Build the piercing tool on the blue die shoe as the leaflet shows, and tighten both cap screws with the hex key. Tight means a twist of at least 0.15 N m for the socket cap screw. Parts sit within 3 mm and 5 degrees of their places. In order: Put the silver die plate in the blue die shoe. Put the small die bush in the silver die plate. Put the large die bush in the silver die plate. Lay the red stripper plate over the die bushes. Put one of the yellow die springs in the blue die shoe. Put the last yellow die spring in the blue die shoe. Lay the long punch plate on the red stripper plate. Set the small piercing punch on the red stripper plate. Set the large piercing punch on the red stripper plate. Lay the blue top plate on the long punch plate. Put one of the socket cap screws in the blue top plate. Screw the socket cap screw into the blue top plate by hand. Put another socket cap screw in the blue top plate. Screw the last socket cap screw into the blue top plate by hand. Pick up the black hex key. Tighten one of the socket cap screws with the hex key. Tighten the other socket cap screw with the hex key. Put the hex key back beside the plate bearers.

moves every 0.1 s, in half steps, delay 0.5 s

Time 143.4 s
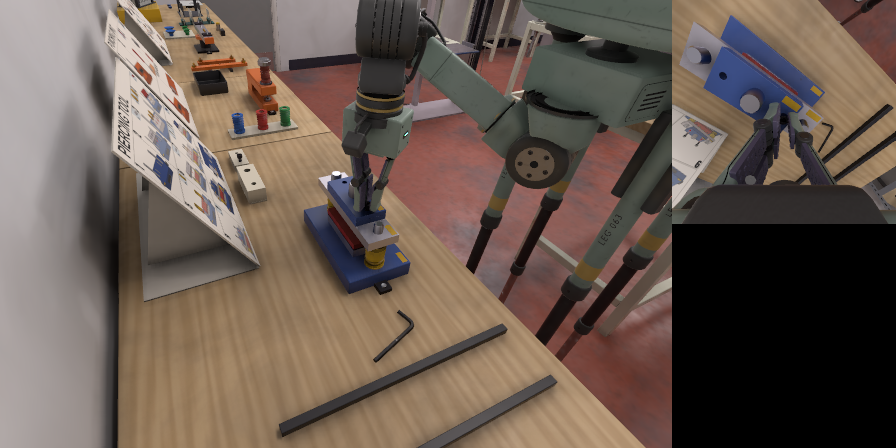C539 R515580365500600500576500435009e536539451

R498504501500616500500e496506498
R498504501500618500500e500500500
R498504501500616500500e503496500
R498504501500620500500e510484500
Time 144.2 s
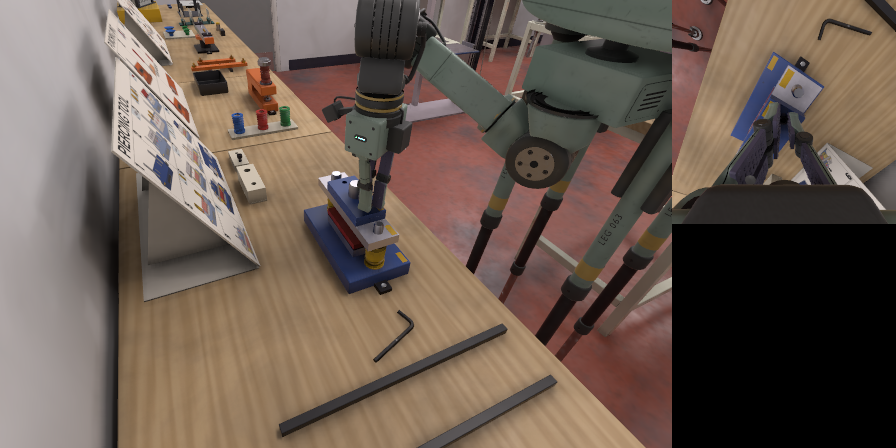C539 R514580365500600500428500431009e536539451

hold
R498504501500500500500
R500500500500500500500
hold
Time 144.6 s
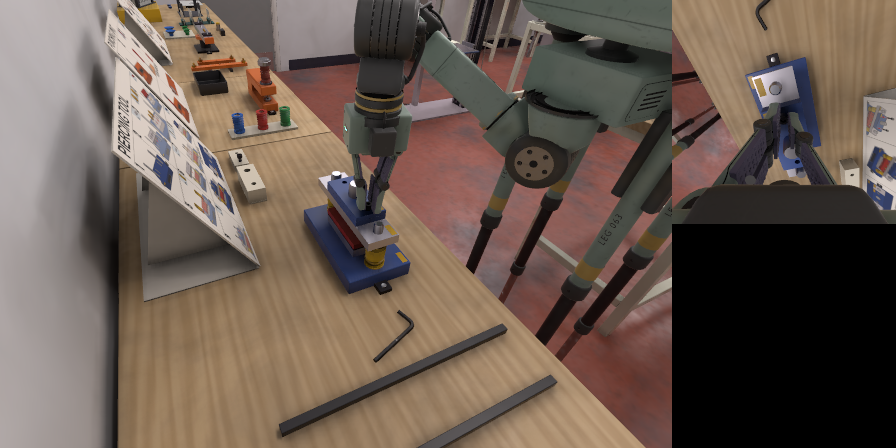C539 R514580365500600500400500495009e539534451

hold
hold
R500500500500500500506
R500502500
hold
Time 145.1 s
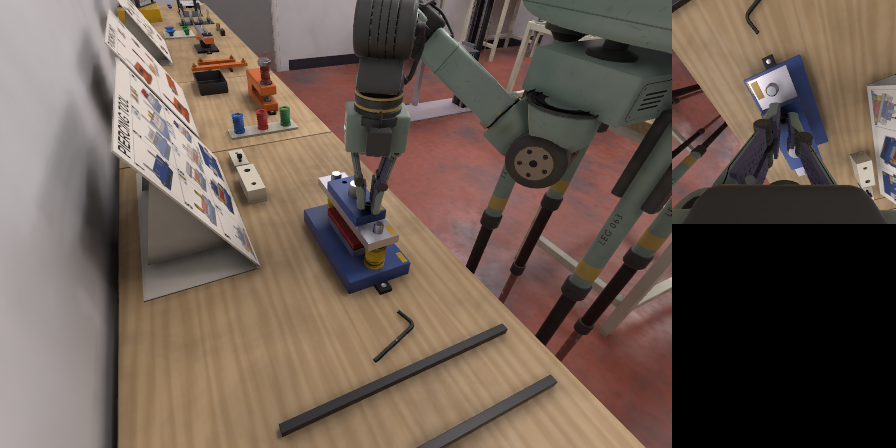C539 R514580365500600500400500498009e539534451

R500504500503498500500
R500502500503496500500
R500500500500462500500
R500500500499418498500
R500500500500390500500e462560498
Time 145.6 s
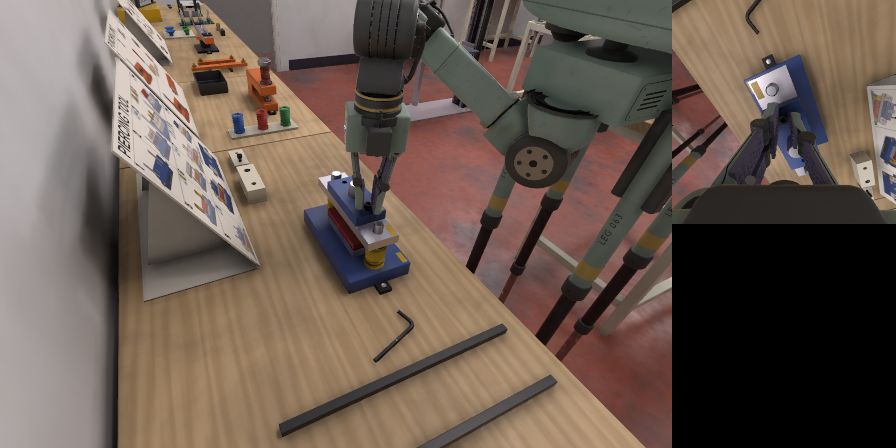C539 R514580365500600500400500498015e539534451

R499500498500384500500
R500500497500384500500
R502500499500382500500e484526494
R502500499500384500500e495508496
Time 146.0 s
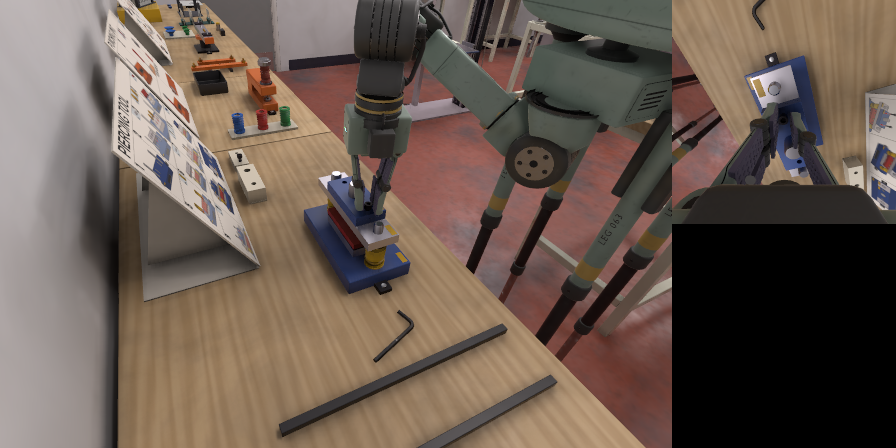C539 R514580366500600500405501470015e537538451

R501500502501386502500e500500500
R500502500500382500500e503494500
R500500500502384499500e503494500
R501500502502382499500e499502498
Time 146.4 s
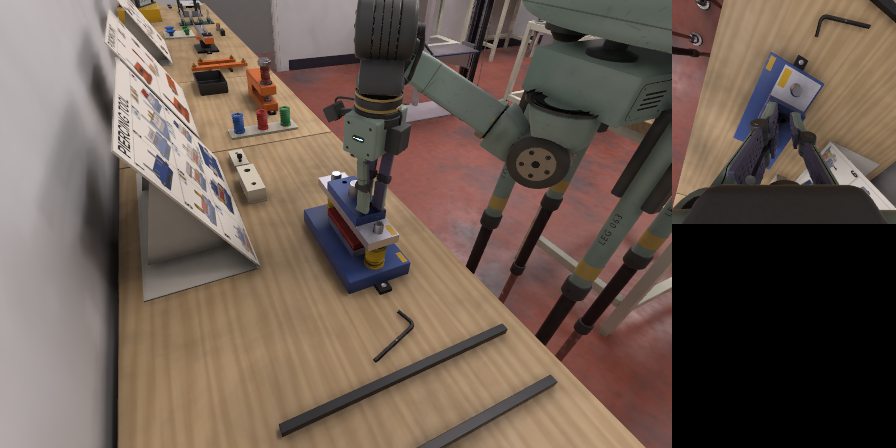C539 R514580365500600500458500409015e531548449

R501500502500384500500e500502500
R500500500500384500500e502496503
R500500500500384500500e501498502
R501500502500384500500e501500502
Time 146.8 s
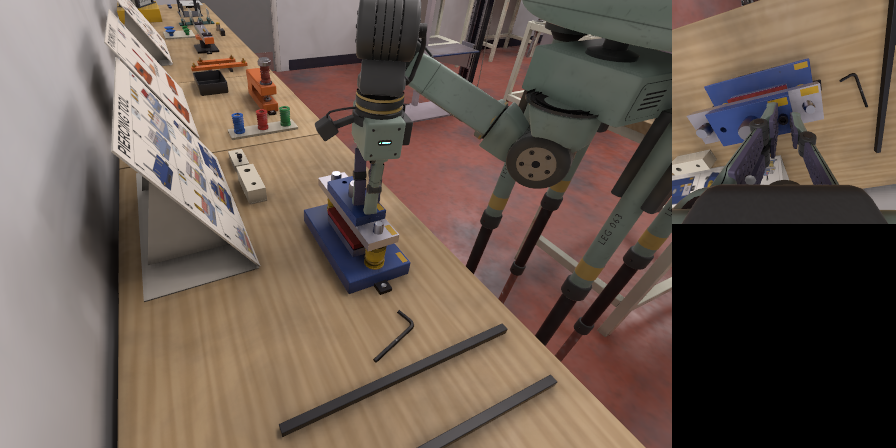C539 R515580365500600500539500408015e531547449

R501500502500382500500e497506500
R500500500500384500500e500500500
R500500500500384500500e504494502
R498500501502384499500e500500500
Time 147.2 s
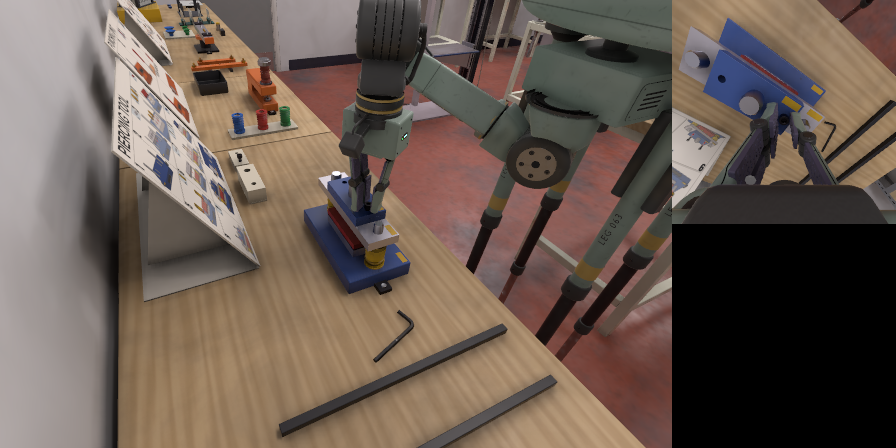C539 R515580365500600501594500466015e531547449

R498500501502386499500e500500500
R500500500500382500500e499502498
R500500500500384500500e501500502
R498500501500384500500e503496500
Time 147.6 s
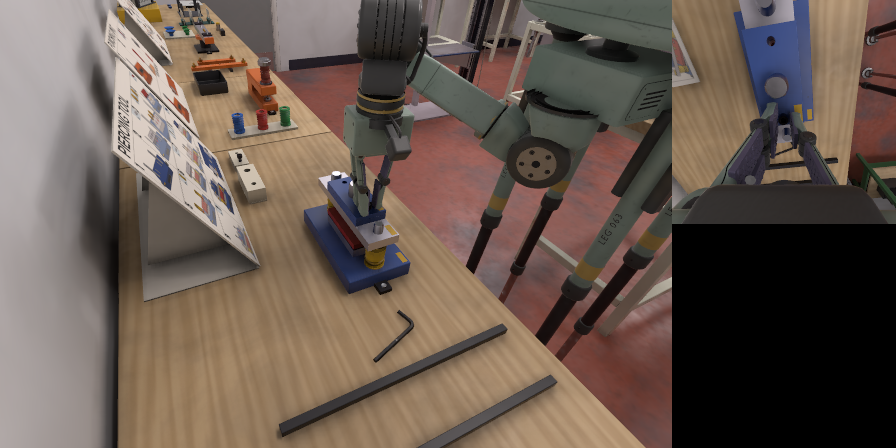C539 R515580366500600500588500548015e531547450

R498500501502384499500e500498500
R500500500502382499500e497504500
R499500498500382500500e500500500
R499500498500384500500e495508496
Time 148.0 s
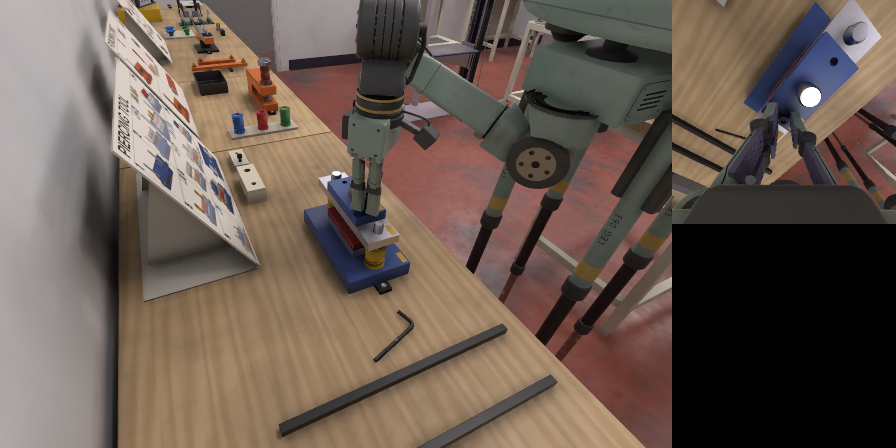C539 R515580366500600500524500597015e531548450

R500500500500386500493
R500500500500418500500
hold
hold
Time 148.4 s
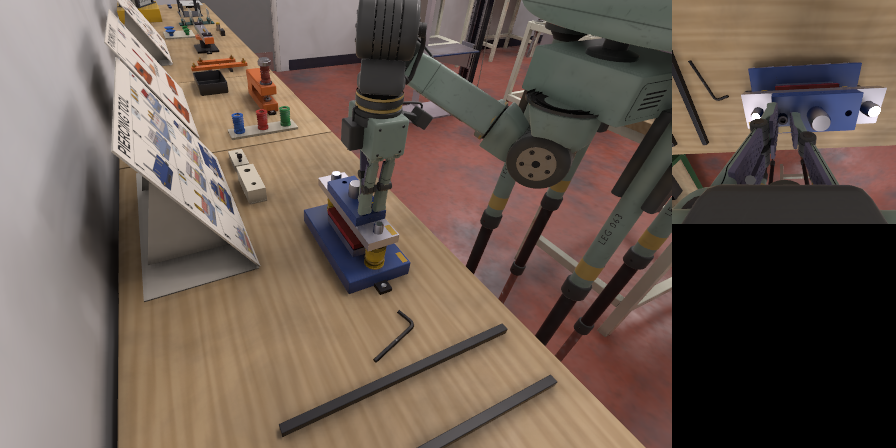C539 R514580366500600500445500584015e531548450

R500502500500502500500
R500502500500538500500e512478506
R500502500500582500500
R500502500500610500500
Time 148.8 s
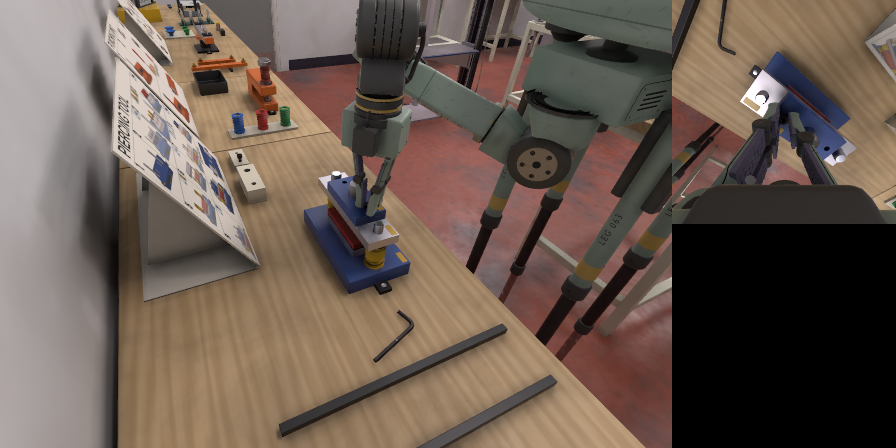C539 R514580366500600500409500541011e528553448

R500502500500618500500e534442510
R500502500500618500500
R500502500500616500500e520470503
R500502500500616500500e503498500
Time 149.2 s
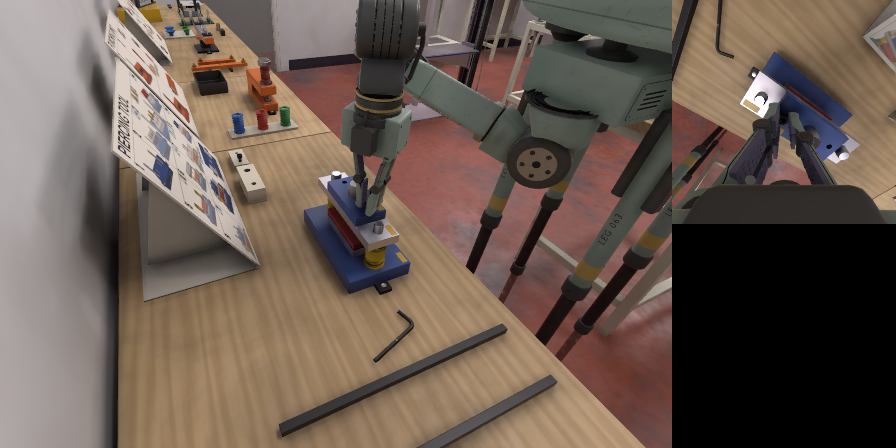C539 R514580366500600500423500563010e530549449

R500502500500616500500e503496500
R500502500500616500500e503496500
R500502500500618500500e497504500
R500502500500616500500e494508499
